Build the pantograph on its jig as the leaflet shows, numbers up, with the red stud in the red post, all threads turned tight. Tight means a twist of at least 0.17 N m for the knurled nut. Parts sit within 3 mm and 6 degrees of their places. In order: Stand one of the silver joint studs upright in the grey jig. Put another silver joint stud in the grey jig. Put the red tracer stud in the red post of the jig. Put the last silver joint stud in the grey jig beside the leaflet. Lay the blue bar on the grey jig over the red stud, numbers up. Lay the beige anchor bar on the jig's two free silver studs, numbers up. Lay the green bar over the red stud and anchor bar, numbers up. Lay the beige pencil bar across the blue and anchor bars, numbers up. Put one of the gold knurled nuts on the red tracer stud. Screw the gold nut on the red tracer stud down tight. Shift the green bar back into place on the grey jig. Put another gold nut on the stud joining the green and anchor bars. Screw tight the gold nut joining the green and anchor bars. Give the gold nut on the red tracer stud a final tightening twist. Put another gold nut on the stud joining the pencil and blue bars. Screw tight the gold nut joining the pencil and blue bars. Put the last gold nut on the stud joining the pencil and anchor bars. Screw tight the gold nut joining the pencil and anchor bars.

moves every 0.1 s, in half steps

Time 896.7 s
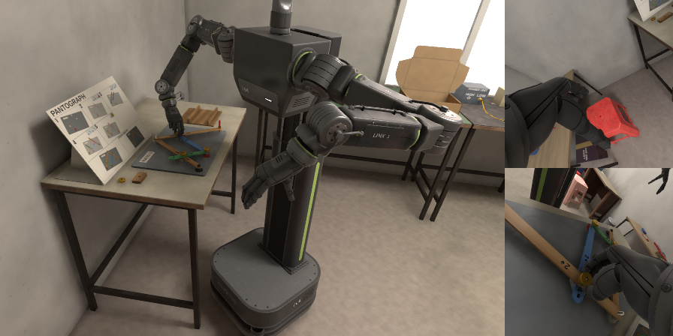C532 R426665586501600501550500413015t505526603i521553605m505554605r492534548l482534543e450561624 L515606391500600500599500516081t513510603i518411604m503410605r489410602l476412586e607574420

Rt514511497
Rt513510498m500496499r500501500
R503500501500504500500r500501500
Rt513509498
Rr500501499
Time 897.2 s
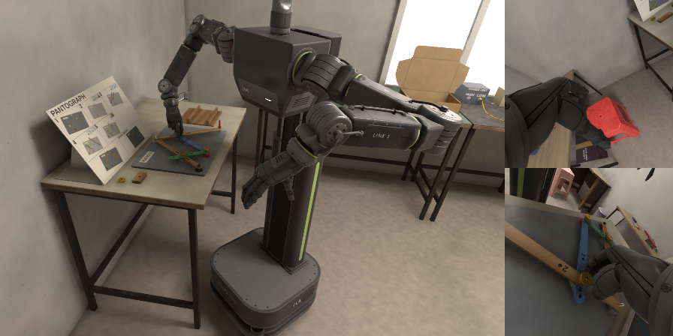C532 R426665586501600500540500408016t505525603i521553605m505554605r492535547l482535543e452561624 L515606391500600500599500516081t513510603i518411604m503410605r489410602l476412586e607573420

R503498501500492500500t507505499i499497499m500498499
R503498501500478500500t500501500i500499500m500499500r500499500
R503498501500472500500t500499500i500501500m500501500
Rt500499500i500502500m500502500
Rt501498500i500503500m500503500
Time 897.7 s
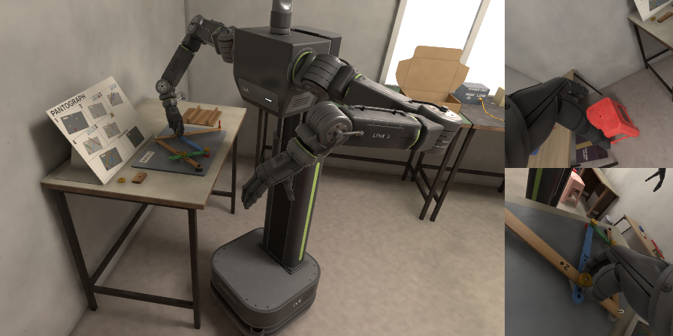C532 R426665586501600500551500414020t504523603i521555605m505556605r492535547l482535542e450561624 L515606391500600500599500516081t513510603i518411604m503410605r489410602l476412586e607574420

Rt501498500i500503500m500503500
Rt504492500i500508500m500507500r500500502l500498502
Rt506493501m500505500r500499505l500498504
Rt506495501i499505500m500504500r500499504l500499503
Rl501500505
